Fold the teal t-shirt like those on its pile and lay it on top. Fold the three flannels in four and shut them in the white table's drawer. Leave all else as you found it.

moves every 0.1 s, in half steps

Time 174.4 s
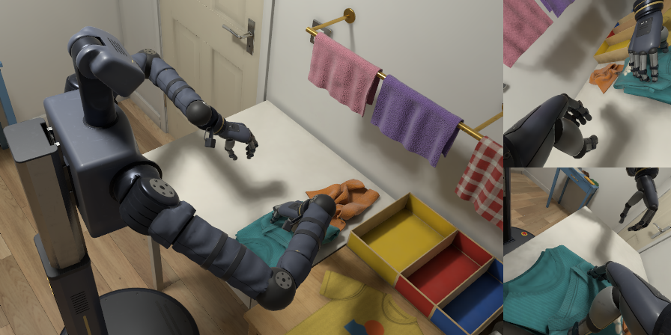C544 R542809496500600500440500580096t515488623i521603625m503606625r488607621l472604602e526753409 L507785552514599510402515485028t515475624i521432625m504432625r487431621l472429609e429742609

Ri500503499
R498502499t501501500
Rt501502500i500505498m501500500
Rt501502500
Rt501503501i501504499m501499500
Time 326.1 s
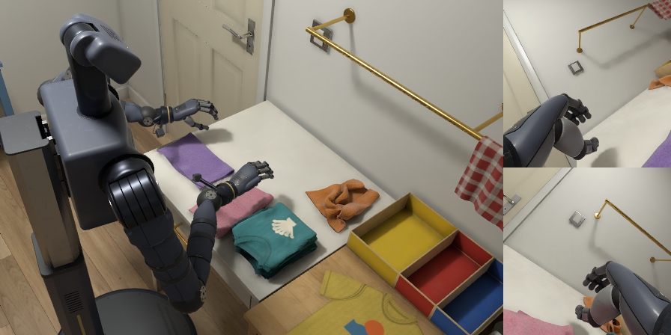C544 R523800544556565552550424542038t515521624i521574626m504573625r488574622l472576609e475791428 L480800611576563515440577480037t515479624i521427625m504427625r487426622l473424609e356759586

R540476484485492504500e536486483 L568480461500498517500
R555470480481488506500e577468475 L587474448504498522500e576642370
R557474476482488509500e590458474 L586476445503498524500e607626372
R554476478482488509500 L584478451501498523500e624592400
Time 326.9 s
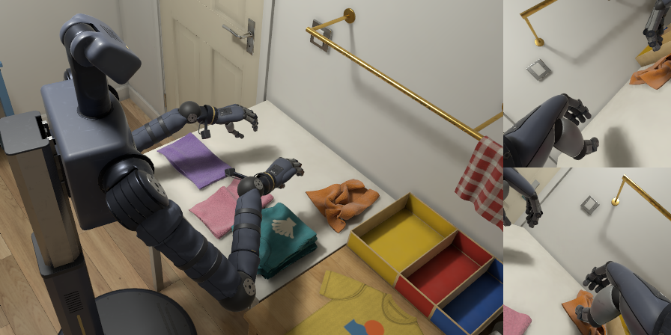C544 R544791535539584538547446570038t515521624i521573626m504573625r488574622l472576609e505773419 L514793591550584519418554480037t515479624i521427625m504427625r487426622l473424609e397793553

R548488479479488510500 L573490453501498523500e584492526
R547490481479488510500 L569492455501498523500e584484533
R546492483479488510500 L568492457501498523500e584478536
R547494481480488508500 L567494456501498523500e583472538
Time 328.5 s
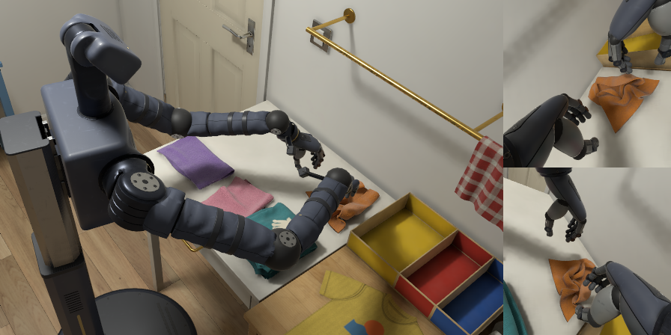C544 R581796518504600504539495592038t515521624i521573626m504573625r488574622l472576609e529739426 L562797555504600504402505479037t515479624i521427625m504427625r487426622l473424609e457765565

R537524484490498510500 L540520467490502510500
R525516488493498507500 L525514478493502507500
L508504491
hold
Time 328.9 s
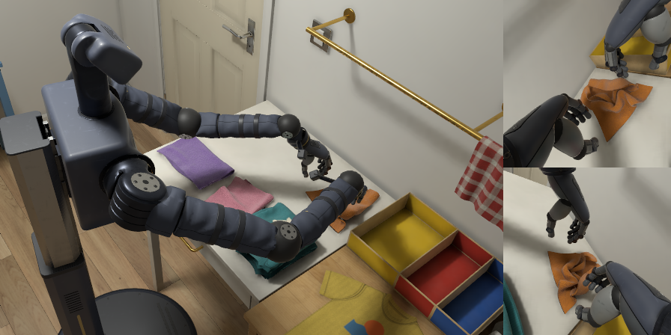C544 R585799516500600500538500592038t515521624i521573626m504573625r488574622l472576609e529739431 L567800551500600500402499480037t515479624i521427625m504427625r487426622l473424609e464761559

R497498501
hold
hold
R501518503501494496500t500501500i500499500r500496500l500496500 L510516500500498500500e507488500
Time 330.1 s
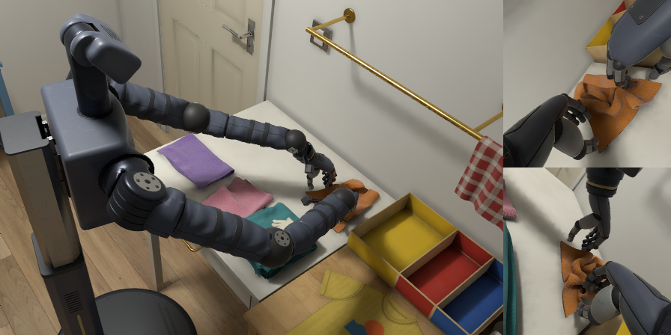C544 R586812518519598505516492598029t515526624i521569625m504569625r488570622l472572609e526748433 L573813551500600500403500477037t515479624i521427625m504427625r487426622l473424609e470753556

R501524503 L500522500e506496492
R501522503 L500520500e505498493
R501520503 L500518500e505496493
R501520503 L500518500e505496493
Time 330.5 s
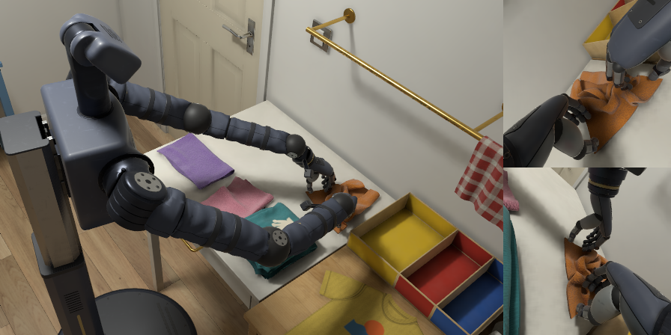C544 R586818519520598506515491598030t515524624i521570625m504569625r488570622l472572609e524750436 L573818551500600500403500476037t515479624i521427625m504427625r487426622l473424609e471752554

R501516503 L499516502
R499510502
R500502500
hold
hold
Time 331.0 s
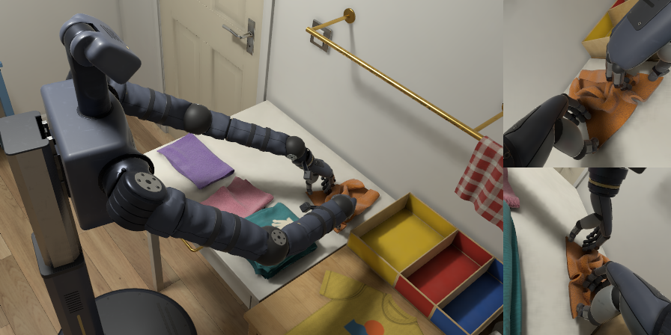C544 R586820519520598506515491598030t515524624i521569625m504569625r488570622l472572609e524751437 L573820551500600500403500476037t515479624i521427625m504427625r487426622l473424609e472751553

R500502500 L500502500
L500504500
R500504500 L500504500
R500504500
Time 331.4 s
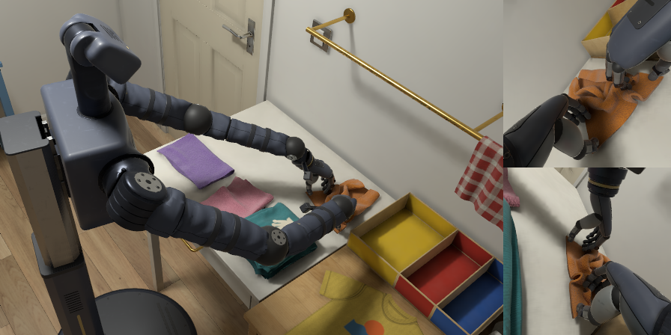C544 R586820519520598506515491598030t515524624i521569625m504569625r488570622l472572609e524751438 L573820551500600500403500476037t515479624i521427625m504427625r487426622l473424609e472751553

R500504500 L498504499
R502504501i500500501 Li500500501
R502504501 L500504500
R500504500
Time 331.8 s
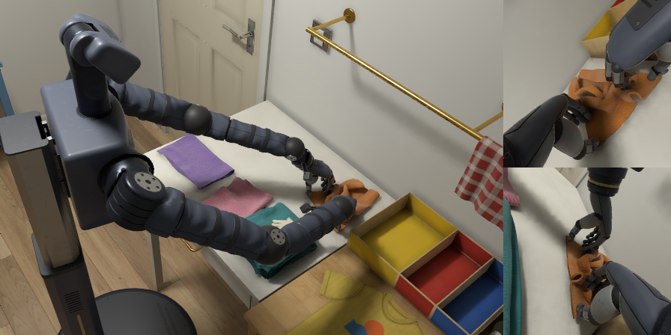C544 R587821519520598506515491598030t515524624i521569626m504569625r488570622l472572609e523752438 L573821551500600500403500476037t515479624i521427626m504427625r487426622l473424609e472751553

R500506500 L500504500
L500506500i500499500
Lm501500501
R502506501
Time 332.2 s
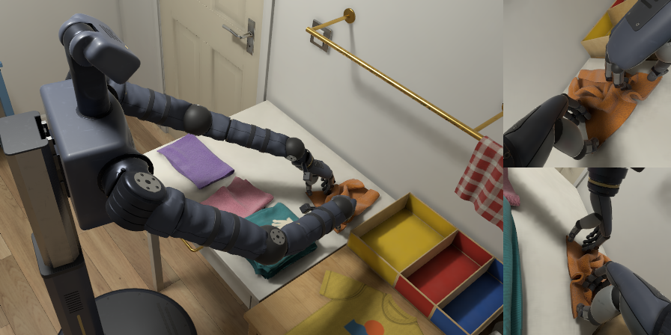C544 R587821519520598506515491598030t515524624i521569626m504569625r488570622l472572609e523752438 L573821551501600500403501476037t515479624i521427626m504427625r487426622l473424609e472751552

Rt501500500m499501501 L499506502
Ri500501500 Lt500501500
hold
hold
Rt500505500i500494500m501494500r500495500l500495500 L502506501t500495500i500506500m499506500r500505500l500505500
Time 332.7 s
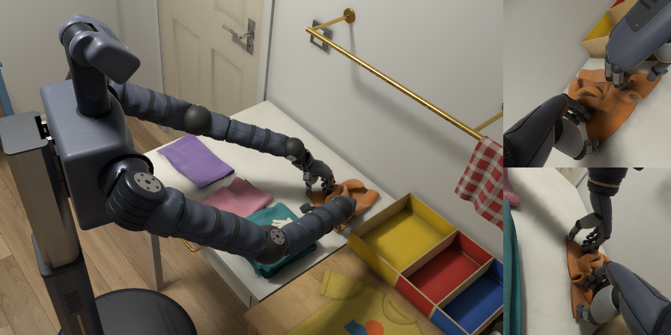C544 R587821519520598506515491598030t515524624i521569626m503569626r488570622l472572609e523752439 L573821551501600501403501477037t515479624i521428626m505427626r487427622l473425609e472751552

R501508503 L503506502
R502508504t500505500i500494500m500494500r500495500l500495500 L505508503t500495500i500506500m500506500r500505500l500505500
R502506504t500505500i500493500m500494500r500495500l500494500 L506506502t500496500i500507500m500506500r500505500l500505500
R502508504t501505500i500493500m500494500r500495500l500494500 L503506502t500496500i500506500m500506500r500505500l500505500
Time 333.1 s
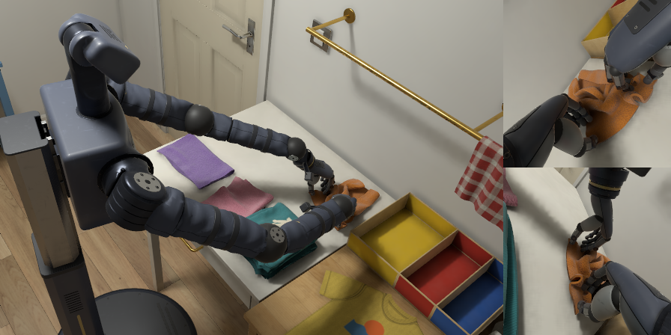C544 R587821520520598506515491598016t515530625i521561626m504562626r488563622l472564609e523752440 L574821551501600500403501476023t515474624i521436626m504436626r487434622l473432609e474749550

R502508504t500505500i500493499m500494499r500495500l501494500 L505506503t500495500i500507500m500506500r500505500l500505500
R502508504t500505500i500492499m500493499r500495500l501494500 L506506502t500495500i500507500m500506500r500505500l500505500
R502508504t500506500i500493500m500494500r500495500l500494500 Lt500495500i500507500m500505500r500505500l500505500
Rt500506500i500494500m500494500r500495500l500494500 Lt500495500i500508499m500506500r500505500l500505500
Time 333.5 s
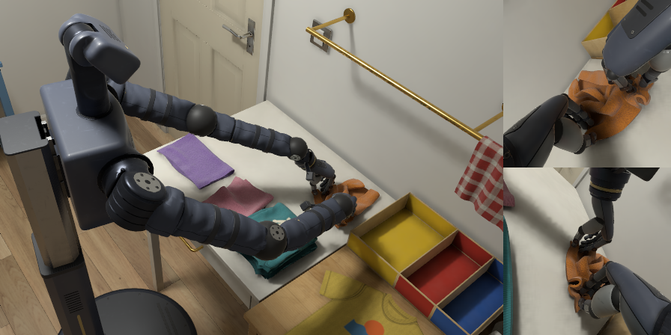C544 R587821522520598506515490598005t515534625i521554627m504556626r488556622l472556610e523752442 L575821551501600500403501476010t515468625i521443626m504443626r487440622l472438609e476746545

Rt500507499i500492498m500494499r500495500l500494500 L499508502t500495500i500508499m500506500r500505500l500505500
Rt500508499m500493499r500495500l500494500 Lt500495500i500507499m500506500r500506500l500505500
Rt500504499m501493499r500495500 Lt500494500i500507499m500506500r500506500l500505500
Rt501511497i499494498m501496498r500495500 Lt500492499m500506499r500506500l500505500
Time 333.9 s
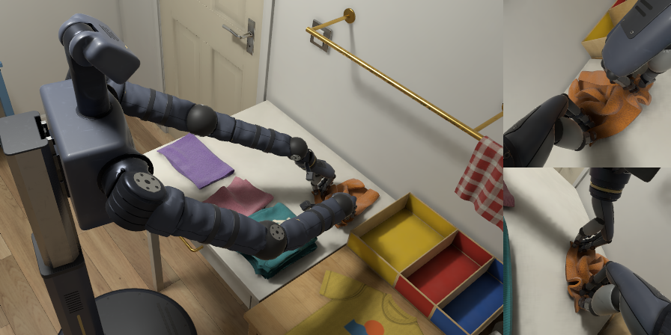C544 R587821522520598506515491598002t515535626i521550626m504553627r488550622l472549610e523752442 L575821552501600500403501477003t515467626i521448626m504450626r487448622l472445609e477745545

Rt502523492i499489496m501493496 Lt501488496i499507497m500503498r500507500l500507500e509484477
Rt504532487i498484493m501491495 Lt502477492i498514495m501506497
Rt504534485i498483492m501490494 Lt503468486i498519492m501508495
Rm501489494 Lt504468486i498520492
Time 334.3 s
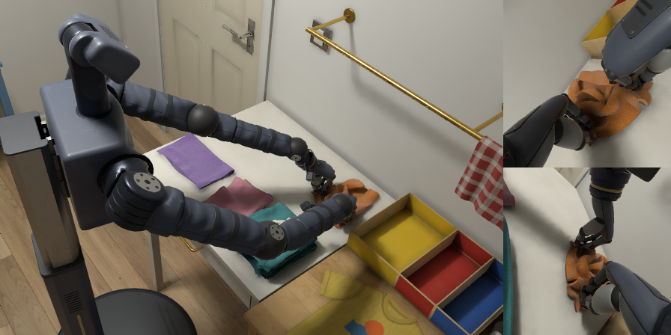C544 R587821521520598506515491598000t514540625i520545624m504555627r488547622l472549610e523752442 L575821551500600500403500477000t514465625i520449626m504451625r487453622l472451609e478743542

Lt504468486m501508496
Lm501508496
Ri499487494
Le497512512
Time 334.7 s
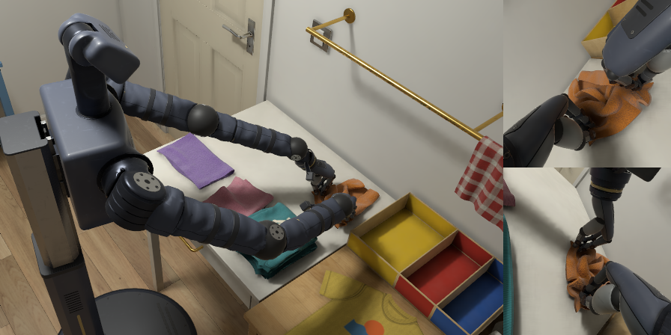C544 R587821521520598506515491598000t513540625i521545624m504555627r488547622l472549610e523752442 L575821551500600500403500476000t515465625i521449626m505451625r487454622l472451609e478743542

Le493516517
hold
L501506503
R501504498 L501502503e496506509
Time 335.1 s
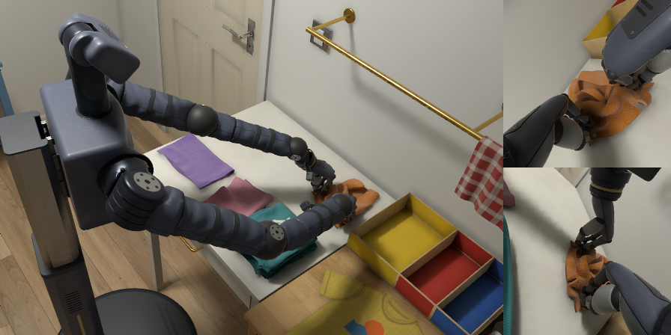C544 R587821521520598506515491598000t513540625i521545624m504555627r488547622l472549610e523752442 L575821551500600500403500477000t515465625i521449626m505451625r487454622l472451609e477744544

R501500498 L499498502e490516529
R499494497 L499492502e486518541
R499488497 L494486501e488516543
R499482497 L494480498e487506540
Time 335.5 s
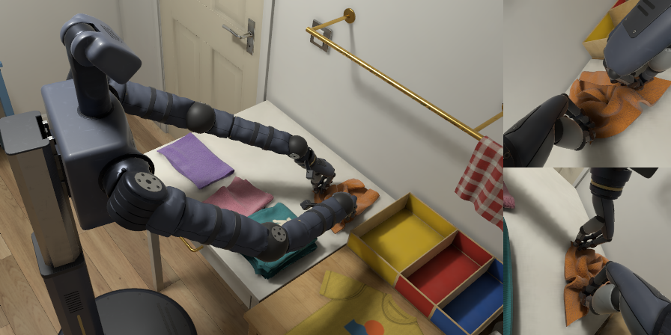C544 R587819521520598506515491598000t513540625i521545624m504555627r488547622l472549610e524751440 L575819552500600500403500476000t515465625i521449626m505451625r487454622l472451609e474748551

R498478499 L492478497e490500536
R500478500498506506500 L490476500500498500500e488502538
R502476501497512512500 L486478503499496502500e488500538
R502474504497516515500 L482476505499494502500
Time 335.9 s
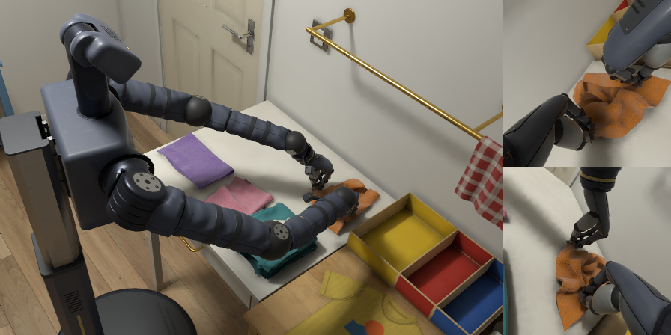C544 R587815521516599504520493598000t513540625i521545624m504555627r488547622l472549610e525748439 L573815552500600500403500475000t515465625i521449626m505451625r487454622l472451609e472748560

R502472501498516513500 L478474507
R502470501497516512500 L473472508500496500500
R503468499495516514500 L470470509499496502500
R502466504497514515500 L469466510499496502500
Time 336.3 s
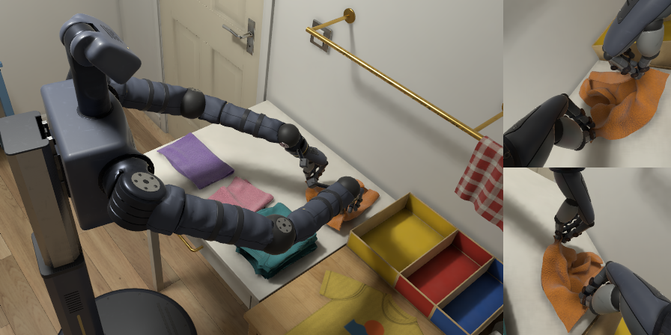C544 R587808521504600500533499594000t513540625i521544624m504555627r488547622l472549610e527744440 L566808553499600500404499471000t515465625i521449626m504451625r487454622l472451609e467749569

R503470502498514513500 L470470509499496502500
R502482501 L482482505
R500494500 L494494501
R501500498 L500498500500500500500
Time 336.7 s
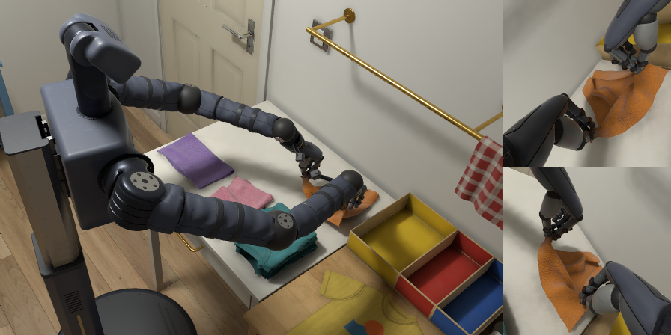C544 R587804521500600499538501593000t513540625i521544624m504555626r488547622l472549610e528741441 L563804554499600500405499470000t515465625i522449626m504451625r487454622l472451609e464749575

hold
hold
hold
hold
hold
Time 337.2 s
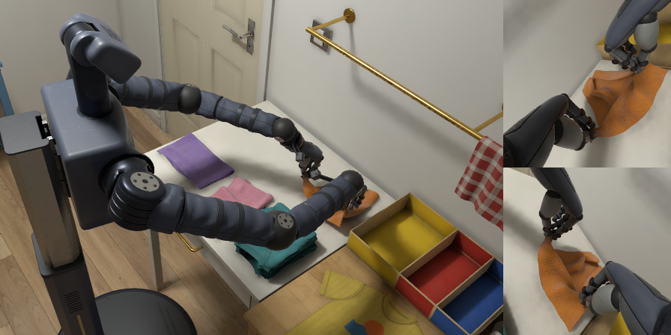C544 R587804521500600499538501593000t513540625i521544624m504555627r488547622l472549610e528741441 L563804555499600500405499469000t515465625i522449626m504451625r487454622l472451609e464749575

hold
hold
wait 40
R496484502500502500500 L490482508
R493470507500504500500 L481464514500498500500
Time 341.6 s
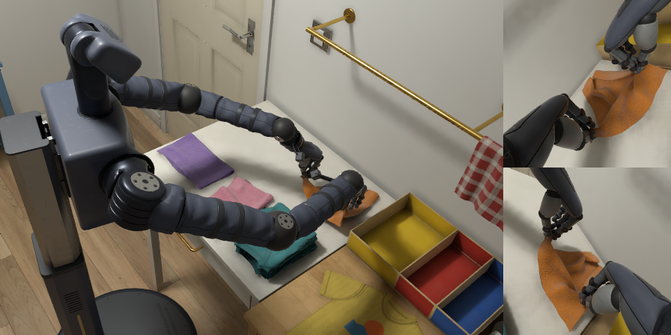C544 R587803521500600499538501592000t513540625i521544624m504555627r488547622l472549610e528741441 L562803555499600500405499470000t515465625i522449626m504451625r487454622l472451609e463749576

R489462509500504500500 L476456517
R486462510500504500500 L476456517500498500500e484482535
R487464508500504500500 L476456520
R489464509502504501500 L478458519500498500500
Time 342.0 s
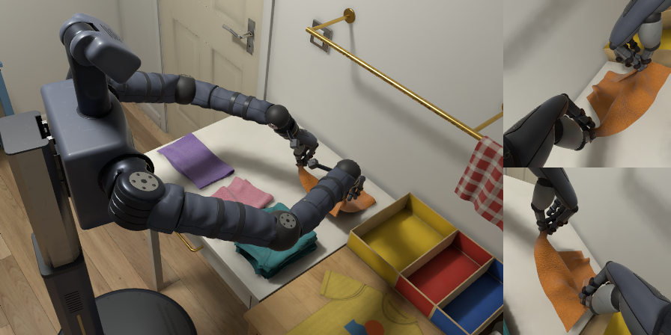C544 R585795523500600499541501591000t513540625i521544624m504555627r488547622l472549610e529738438 L557793559500600500405500468000t514465625i522449626m504451625r487454622l472451609e460745583

R488464511502504501500 L476458517
R485462511500504500500 L475456519
R483464510e508478496 L475456519500498500500
R484462513500504500500e506476495 L475458519
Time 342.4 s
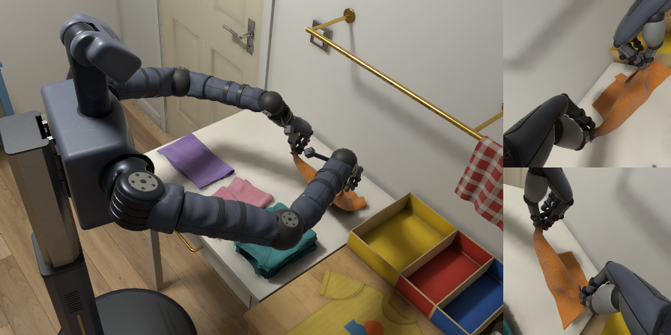C544 R582787526500600500543500590000t513540625i521544624m504555627r488547622l472549610e531734436 L552784563500600500406500467000t514465625i522449626m504451625r487454622l472451609e456743590

R483460515 L475456519
R483460515501504498500 L475454519501498498500
R480458515502504497500 L475454519
R477456516 L475452519501498498500e482474526
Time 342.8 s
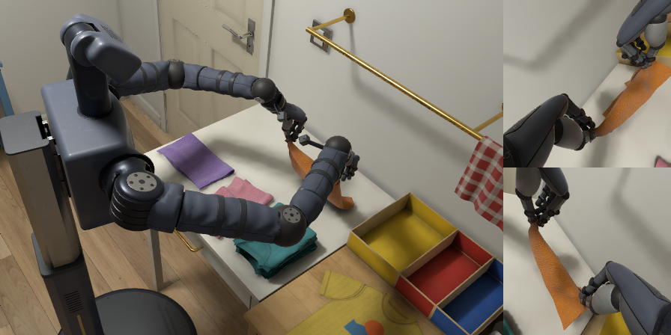C544 R578779529501600501546499589000t513540625i521544623m504555627r488547622l472549610e532730436 L547774567501600501406501465000t514465625i522449626m504451625r487454622l472451609e452739595

R476454517503502499500 L475450519e479474527
R476456517503504499500 L474450521504500498500
R475456519502504497500 L474452521
R474458521 L474454521501498498500
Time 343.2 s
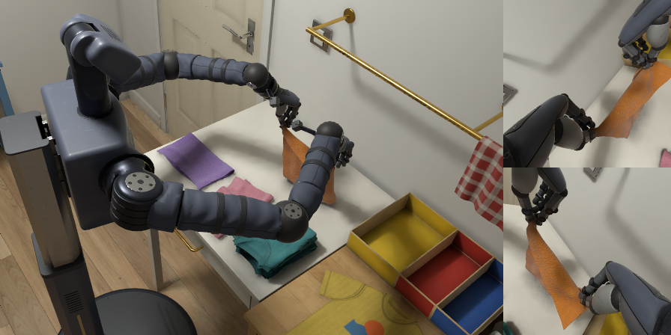C544 R572769533503600503548496588000t513540625i521544623m504555627r488547622l472549610e532726436 L541764571503600503406504465000t514465625i522449626m504451625r487454622l472451609e447734600

R473462522501502498500 L472458520501498498500
R471464521501504498500 L472462520502498497500
R469470520502504497500 L471466521
R469474520 L469472520501498498500
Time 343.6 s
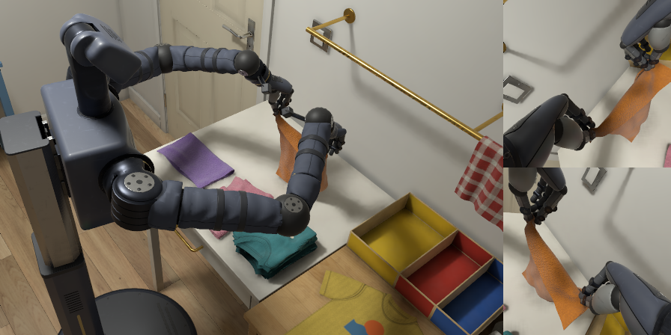C544 R566761538505600504550494586000t513540625i521544623m504555627r488547622l472549610e533723438 L535755576505600504407506464000t514465625i522449626m504451625r487454622l472451609e442732604

R469478520503502499500e502484508 L468478519
R469480520503504499500 L468480522503498499500
R468482519501506498500 L468482522
R466484518 L465484520500498500500
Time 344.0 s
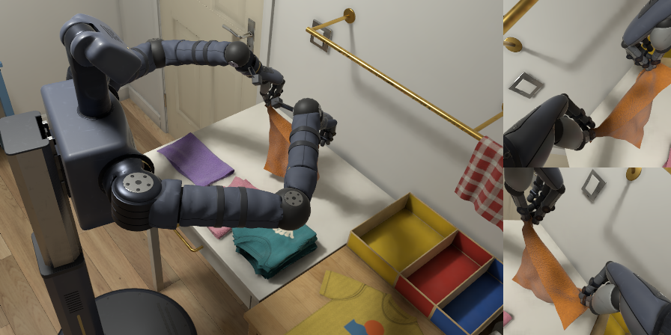C544 R560757542506600505553492585000t512540625i521544623m504555627r488547622l472549610e533721440 L528751580506600505408508462000t514465625i522449626m504451625r487454622l472451609e436730608

R463486518501504498500 L463484518500496500500
R462486520501504498500 L462484520501496498500
R460488519501504498500 L460488519e458486520
R460490519503506499500 L459492521501498498500e457488517
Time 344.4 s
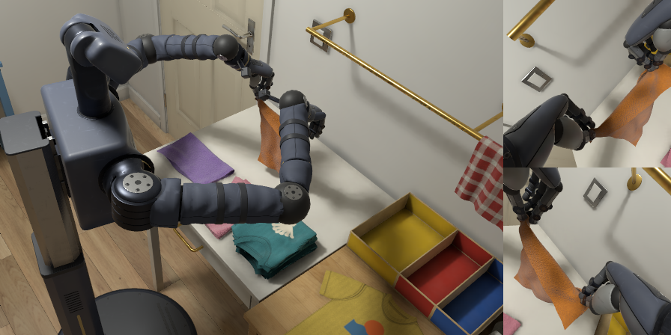C544 R552754547507600506555491583000t512540625i521544623m504555627r488547622l472549610e533719443 L520748585507600506409509460000t514464625i522449626m504451625r487454622l472451609e428728612

R458492520 L459492521
R462494517500504500500 L462496517500498500500
R475498512 L476496510500498500500
hold
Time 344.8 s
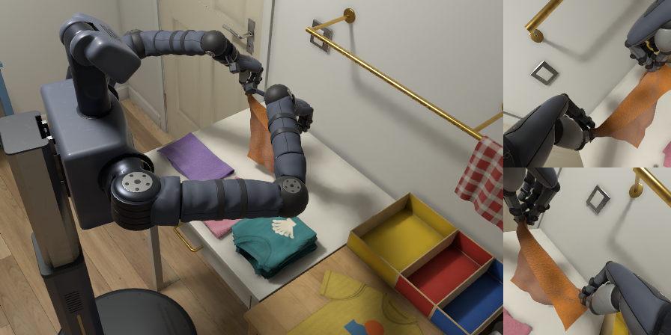C544 R544753550508599506558490581000t512540625i521544623m504555627r488547622l472549610e532719447 L512747588508599506409510459000t514464625i522449626m504451625r487454622l472451609e420727614

R501500498
hold
hold
hold
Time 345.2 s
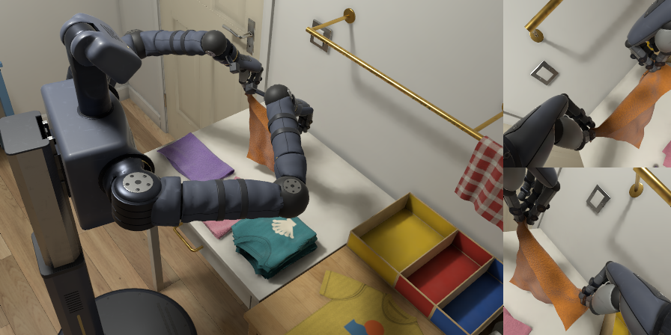C544 R544753550507600506558490581000t512540625i521544623m504555627r488547622l472549610e532719447 L513747588508600506409510459000t514464625i522449626m504451625r487454622l472451609e420727614

hold
L499500502
R500500500
hold
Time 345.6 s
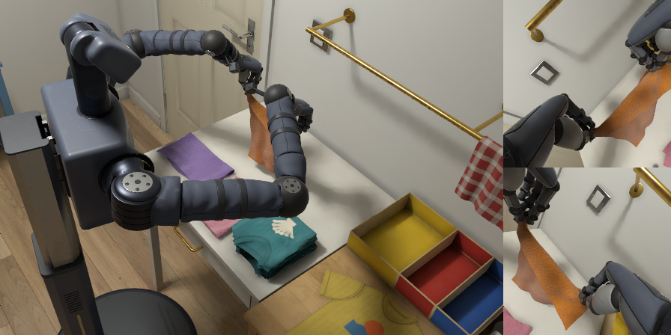C544 R544753550507600506557490581000t512540625i521544623m504555627r488547622l472549610e532719447 L512747588508600506409510459000t514464625i522449626m504451625r487454622l472451609e420727614

hold
hold
hold
hold
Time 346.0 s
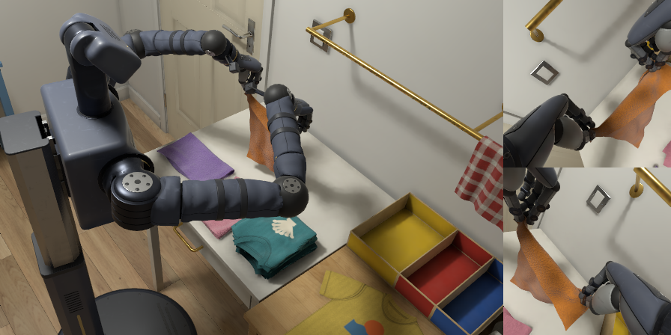C544 R544753550508600506557490581000t512540625i521544623m504555627r488547622l472549610e532719447 L512747588508600506409510459000t514464625i522449626m504451625r487454622l472451609e420727614

hold
hold
hold
hold
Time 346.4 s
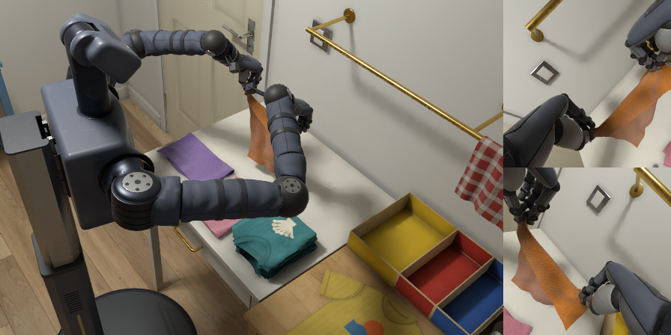C544 R544753550508600506557490581000t512540625i521544623m504555627r488547622l472549610e532719447 L512747588508600506409510459000t514464625i522449626m504451625r487454622l472451609e420727614

hold
hold
hold
hold
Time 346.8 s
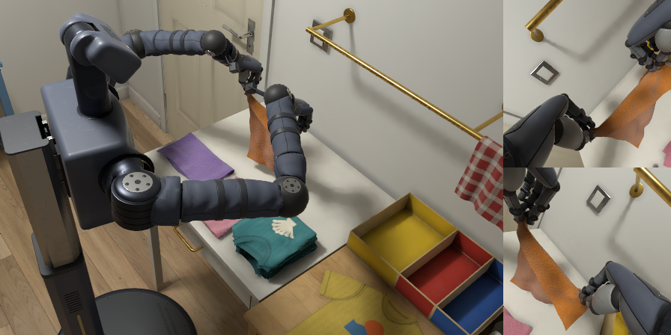C544 R544753550507600506557490581000t512540625i521544623m504555627r488547622l472549610e532719447 L512747588508600506409510459000t514464625i522449626m504451625r487454622l472451609e420727614

R498498503503500502500t506527488i499491496m501489495r500501500l500502500 L499494497
R495498507507500505500t504508496i501508502m500503499r499509501l496511502 L502488497
R493500507508500506500t503481501i502530504m500519500r499528502l497527502 L502484497501500498500
R494502505507500505500t504467500i502539502m500529498r498536501l500530501 L502484497
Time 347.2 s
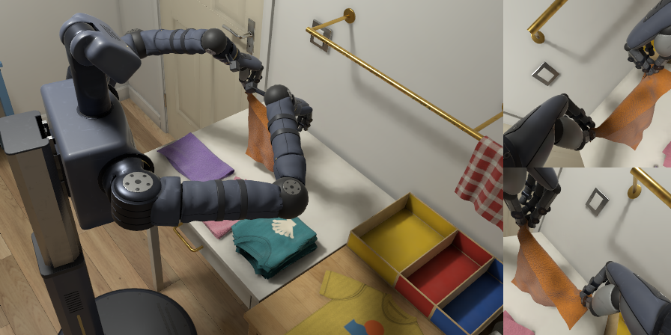C544 R543753552505599510558489581005t513538624i520553626m504563627r487559623l469562612e532720447 L513745588508599507409510459000t514464625i522449626m504451625r487454622l472451609e421727614

R495502504507500505500t502467500i501537498m500525497r501524499l503524498 L502486497
R495500504508502506500t500482499i500526495m500517497l503513497 L502486497
R498502503508502506500i500516496m501509498r501505498l503505498 L502486497
R499502502508500506500t500499500i500505499m500502500l501505499 L502486497
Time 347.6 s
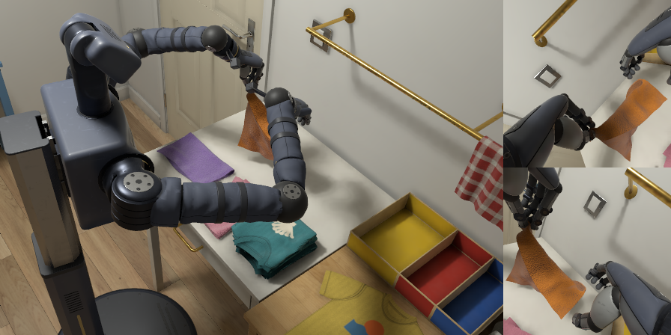C544 R542753553501599516559487580071t515507624i521593623m504592624r487584622l473584611e532722446 L513742587508599507409510459000t514464625i522449626m504451625r487454622l472451609e423725614

R501504498511502512500i500496502m500496501 L502486497500498500500
R502506497515504520500i500493502m500495501l499504499 L502486497
R503508495516506523500i500494502m500496501 L503486495498498499500
R505512493516506523500 L503486495498496499500
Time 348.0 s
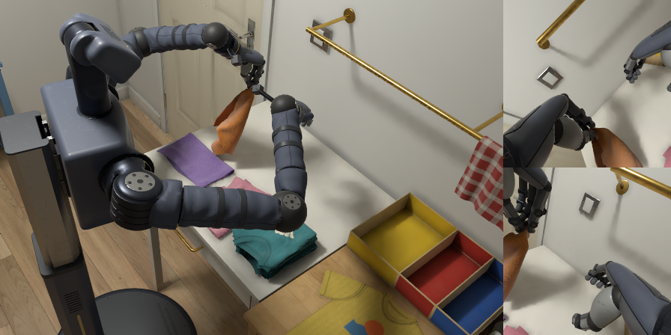C544 R542754553489596526563487577066t515507624i521588625m504587625r487587621l472589609e532727442 L514739587509599507410510458000t514464625i522449626m504451625r487454622l472451609e425724614

R503516495517506524500 L502486497500496500500
R503520495517506524500e496526473 L501486498
R503522492516506523500e495526475 L502486497500498500500
R504524491516506523500 L501488496500496500500
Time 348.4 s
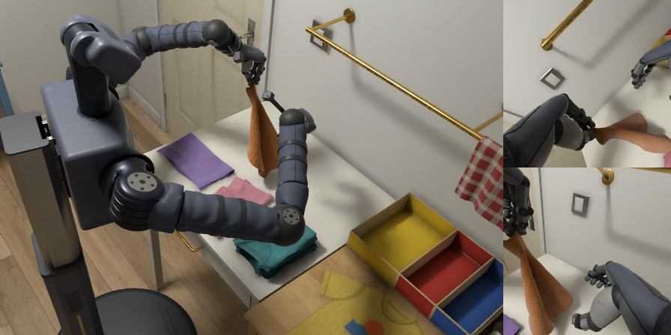C544 R542758552474589538568489572065t515507624i521586626m504586625r487587621l472589609e531733437 L514736586508599507411510456000t514464625i522449626m504451625r487454622l472451609e427723613

R504526491517506524500 L501488496
R502530489517504524500 L502486497500498500500
R505532489516504523500 L502486497500496500500
R505536489516506523500 L502486497
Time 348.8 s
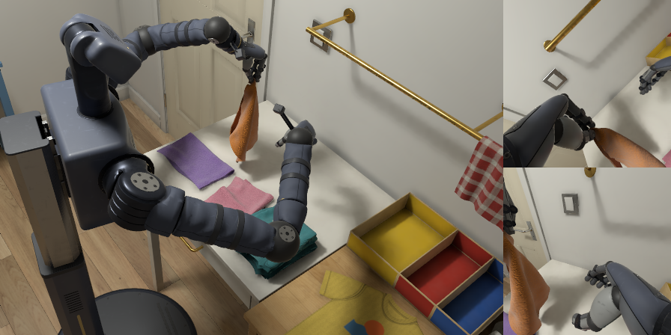C544 R542764550461578549572493569065t515507624i521586626m504586625r487587621l472589609e528741431 L515733585508599507412511453000t514464625i522449626m504451625r487454622l472451609e429722612

R506536487516506523500 L502488497500498500500
R505538486516506523500 L502486497500498500500
R505540486517506524500 L502486497500496500500
R506540485516506523500 L501488498
